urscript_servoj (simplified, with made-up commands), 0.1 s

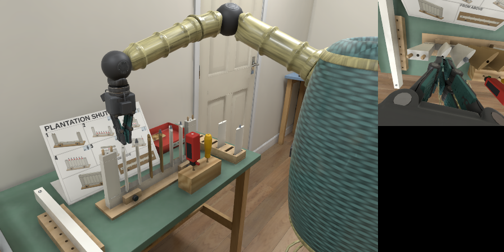R joints 114 13 68 96 113 73 96, 698 131 260, 0 0 -100, -37 -93 0, 5. Torso joints 628. Base. Camera 113 673 623, 48 -78 -39, -85 -53 0
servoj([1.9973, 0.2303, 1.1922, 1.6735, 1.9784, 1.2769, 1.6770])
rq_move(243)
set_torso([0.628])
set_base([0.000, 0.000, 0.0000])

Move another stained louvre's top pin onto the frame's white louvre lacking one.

servoj([1.9954, 0.2305, 1.1899, 1.6748, 1.9763, 1.2741, 1.6788])
rq_move(255)
set_base([0.000, 0.000, -0.0002])
